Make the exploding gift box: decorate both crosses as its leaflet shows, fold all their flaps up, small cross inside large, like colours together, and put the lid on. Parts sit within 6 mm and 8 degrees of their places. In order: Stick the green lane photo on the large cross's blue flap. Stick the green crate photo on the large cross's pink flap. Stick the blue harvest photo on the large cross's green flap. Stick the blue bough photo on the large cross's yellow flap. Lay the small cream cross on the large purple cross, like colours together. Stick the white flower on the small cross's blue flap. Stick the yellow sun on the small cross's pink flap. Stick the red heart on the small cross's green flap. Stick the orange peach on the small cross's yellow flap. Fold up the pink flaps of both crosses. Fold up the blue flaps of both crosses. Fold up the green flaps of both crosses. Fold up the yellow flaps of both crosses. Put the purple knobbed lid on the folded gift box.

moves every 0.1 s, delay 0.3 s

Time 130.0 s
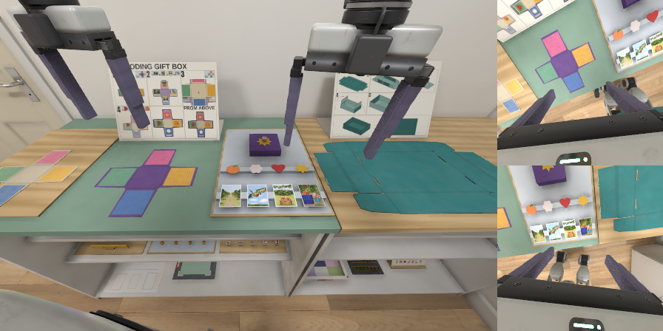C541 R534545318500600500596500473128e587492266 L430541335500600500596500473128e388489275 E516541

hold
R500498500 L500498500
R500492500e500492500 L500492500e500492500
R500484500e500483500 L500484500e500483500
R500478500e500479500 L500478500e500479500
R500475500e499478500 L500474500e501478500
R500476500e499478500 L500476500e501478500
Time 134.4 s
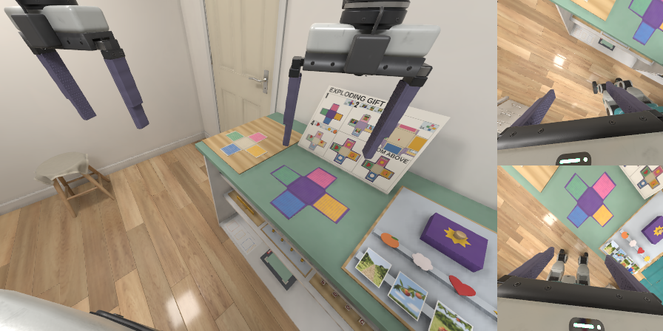C541 R534545318500600500596500473128e587492266 L430541335500600500596500473128e388489274 E516541

B500500571
B500500567
B500500564
B500500559
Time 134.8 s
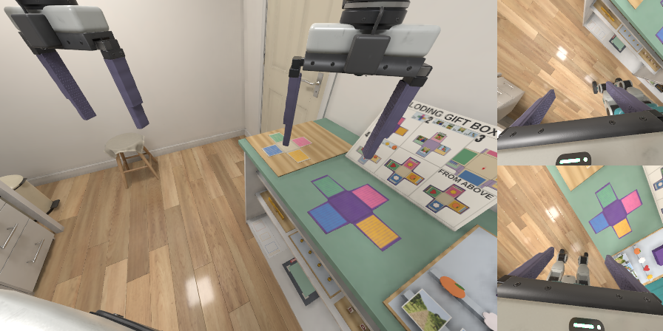C541 R534545318500600500596500473128e587492266 L430541335500600500596500473128e388489274 E516541

B500500554
R501500500 B500500549
B500500543
B500500537
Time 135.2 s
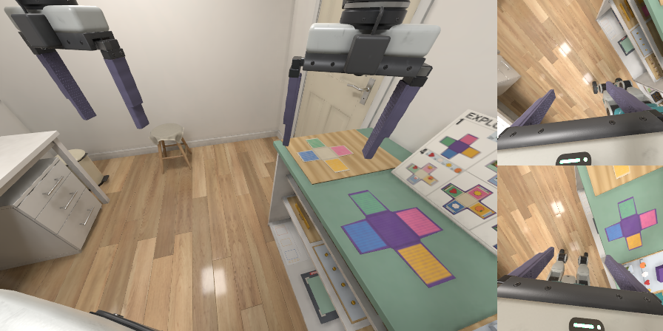C541 R534545318500600500596500473128e587492266 L430541335500600500596500473128e388489274 E516541

B500500531
L501500501 B500500524
B500500517
R501500500 B500500511
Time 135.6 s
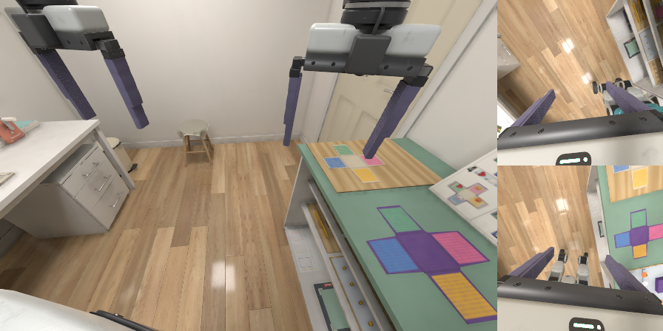C541 R534545318500600500596500473128e587492266 L430541335500600500596500473128e388489274 E516541

L501499500
B506500500
B517500499
R501501502 B529500499
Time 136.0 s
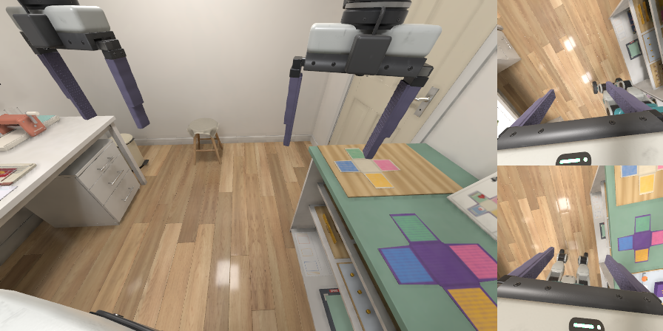C541 R534545318500600500596500473128e587492266 L430541335500600500596500473128e388489275 E516541

B540500499
B549500499
B556500499
B560500499
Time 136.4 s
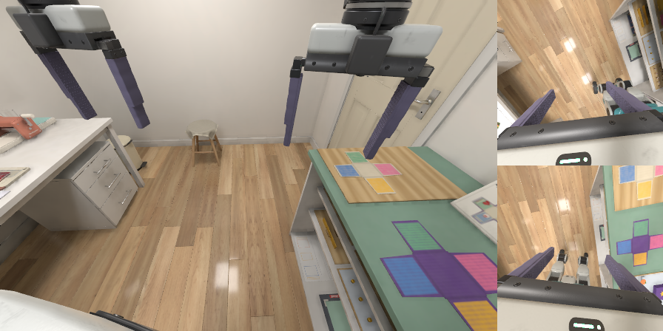C541 R534545318500600500596500473128e587492266 L430540335500600500596500473128e388489275 E516541

L500501501 B562500499
R500500500 B562500499
B560500499
B555500499
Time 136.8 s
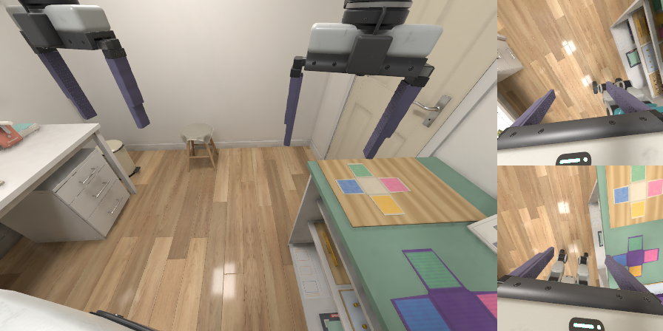C541 R534545318500600500596500473128e587492266 L430541335500600500596500473128e388489275 E516541

B548500499
B539500499
B529500499
B517500500
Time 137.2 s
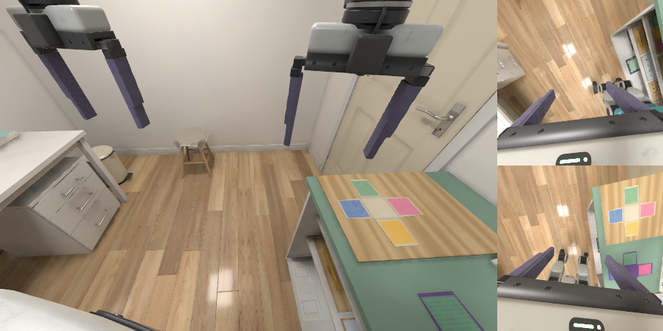C541 R534545318500600500596500473128e587492266 L430541335500600500596500473128e388489274 E516541

B506500499
B500500495
B499500488
B500500479
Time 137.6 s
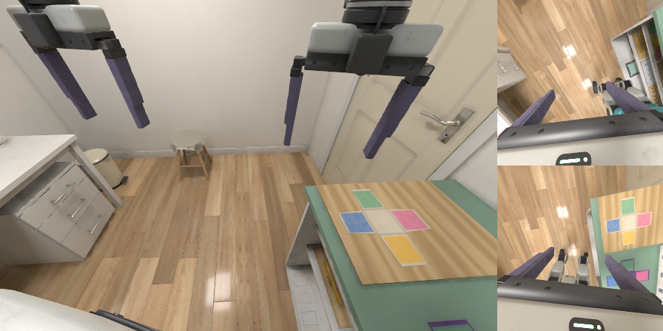C541 R534545318500600500596500473128e587492266 L430541335500600500596500473128e388489274 E516541

B501500470
R501500500 L501500501 B501500463
L501500500 B500500456
L501500500 B500500449
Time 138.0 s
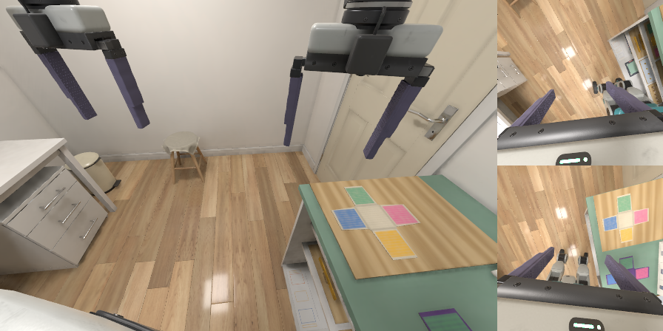C541 R534545318500600500596500473128e587492266 L430541335500600500596500473128e388489274 E516541

R501500500 L501500500 B501500442
B501500437
B500500432
B500500428
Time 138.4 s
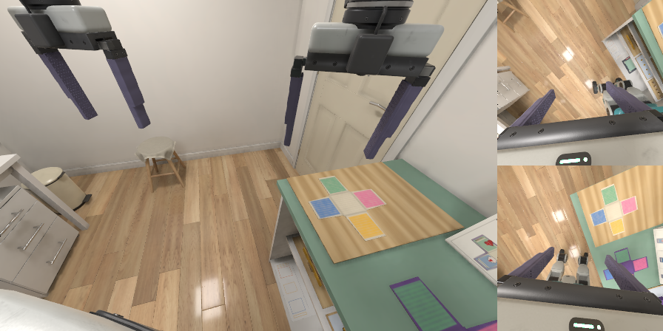C541 R535545318500600500596500473128e588492266 L430541335500600500596500473128e388489275 E516541

B500500425
L501500500 B500500422
B500500421
R501500499 B500500420
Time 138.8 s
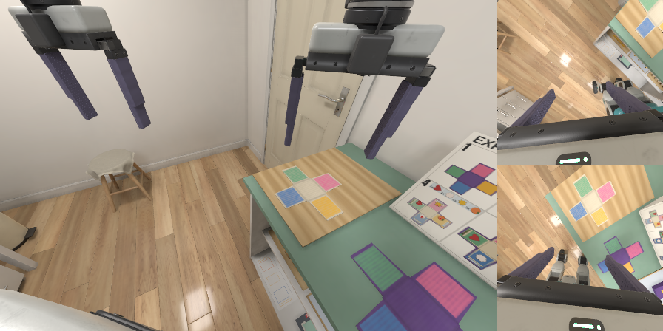C541 R535545318500600500596500473128e588492266 L430541335500600500596500473128e388489275 E516541

B500500420
B500500421
B500500423
B500500426
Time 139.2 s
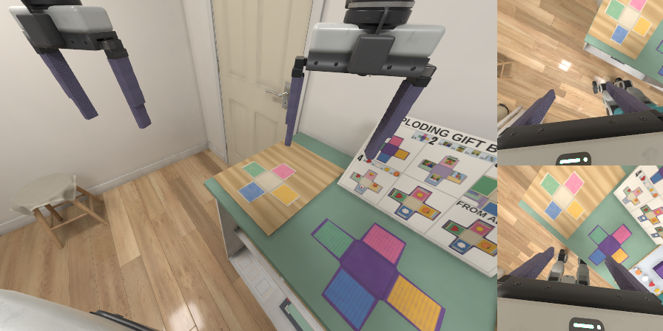C541 R535545317499600500596501473128e588492266 L430541335500600500596500473128e389489275 E516541

B500500429
B501500434
B501500439
R499500500 B500500445
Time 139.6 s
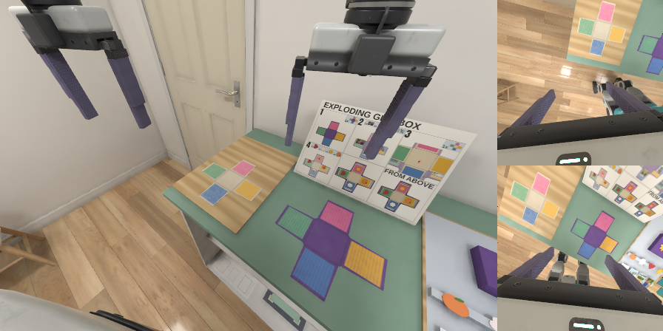C541 R535545317499600500596501473128e588492266 L430541335500600500596500473128e389489275 E516541

R499500500 L499500500 B500500451
B500500459
L499500500 B500500466
B500500474
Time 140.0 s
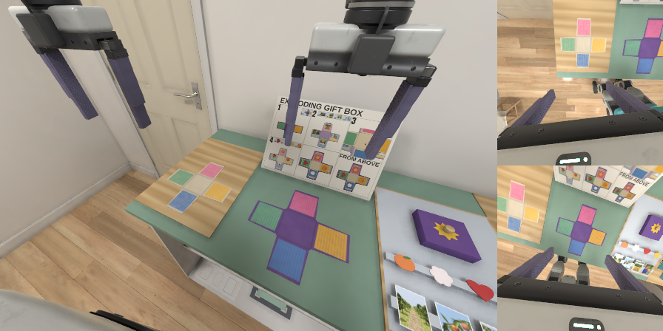C541 R535545318499600500596501473128e588492266 L430541335500600500596500473128e388489275 E516541

R499500500 B500500482
B500500490
L499500499
hold
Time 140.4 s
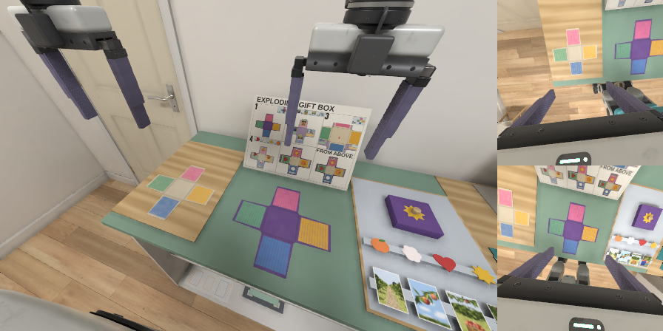C541 R535545318499600500596501473128e588492266 L430541335500600500596500473128e388489275 E516541

L499500500
hold
hold
E499500
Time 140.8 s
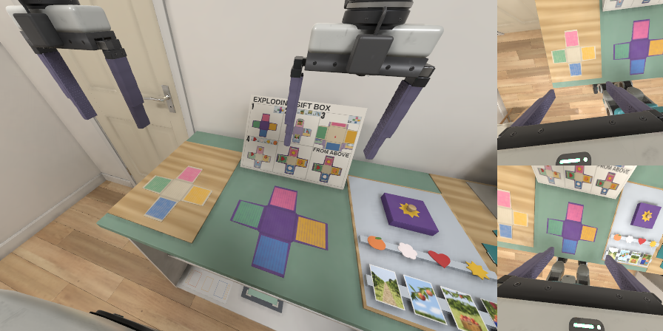C541 R535545318500600500596500473128e588492266 L430541335500600500596500473128e388489275 E516541

E483502
E455506
E426511
E411513
E417512
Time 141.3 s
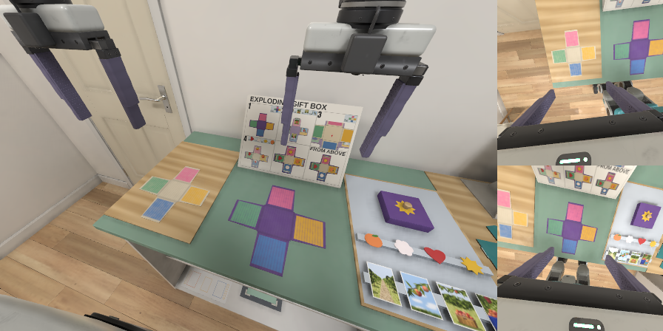C542 R528545320500600500598500480128e585492272 L423541330500600500598500480128e385489267 E512542

E444508
hold
hold
hold
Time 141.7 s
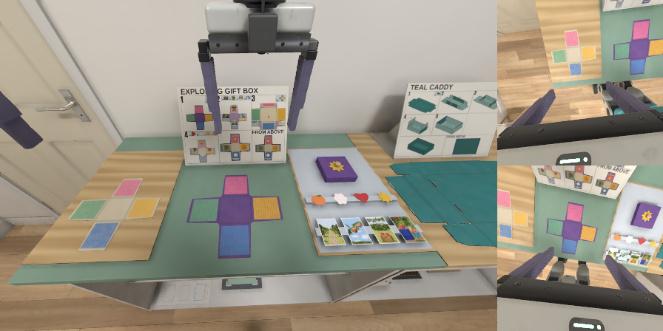C544 R497544325500600500599500515128e566491300 L394540298500600500599500515128e380488226 E492545

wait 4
R499500500
R498501498499502501500
R495501496498504503500
R492501495497505505500
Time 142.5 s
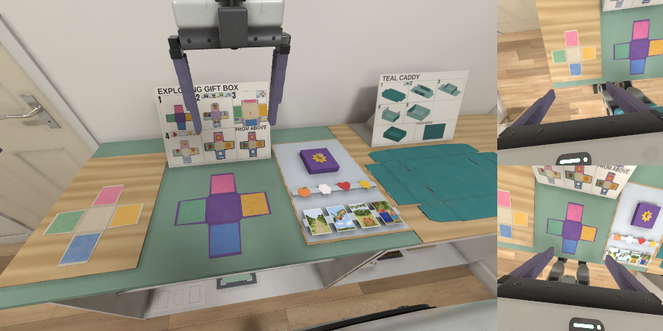C545 R493544325500600500598500518128e563491302 L392539294500600500598500519128e381488222 E490545

R489502493496507506500e504500500
R487502491495510508500e505500500
R484500490494512509500e507501500
R481499488491514510500e507502501
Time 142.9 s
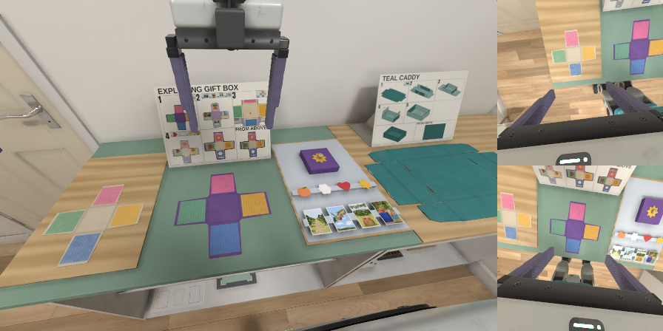C545 R490544323494600496599506512128e564491302 L392539294500600500598500519128e381488222 E490545

R479498486489516511500e508503501
R477496484487518512500e510504501
R475492484485520512500e510504501
R474488484482522512500e511504501
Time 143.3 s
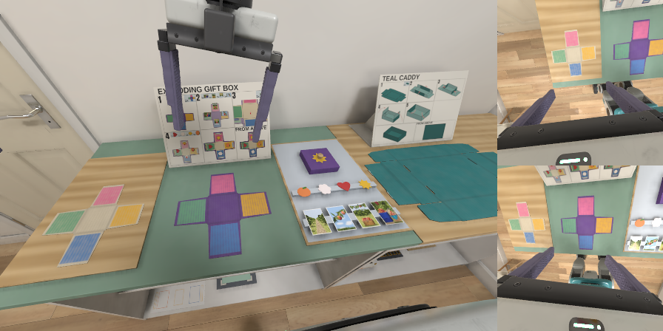C545 R483545318479597487597520490128e567492303 L392540294500600500598500519128e381488222 E490545

R473484484479524513500e512504501
R472480486476526513500e513505500
R473476489473528512500e514506501
R474471493469529512500e514506501
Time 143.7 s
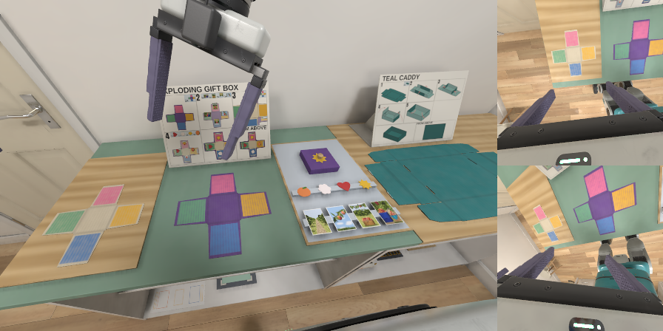C545 R471540310456586475583529453128e572493303 L392540294500600500598500519128e381488222 E490545

R475467497465529512500e515506500
R478465503462530511500
R482463511458530510500
R486462518454530510500
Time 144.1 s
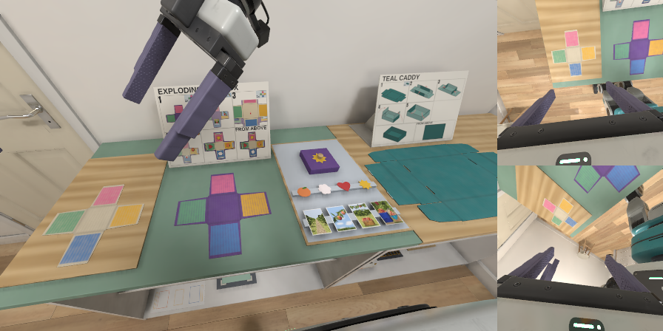C545 R459529306429562467549510414128e578496303 L392540294500600500598500519128e381488222 E490545

R491464526452529510500
R497467534449529510500
R503472542446528511500
R509480548445527512500
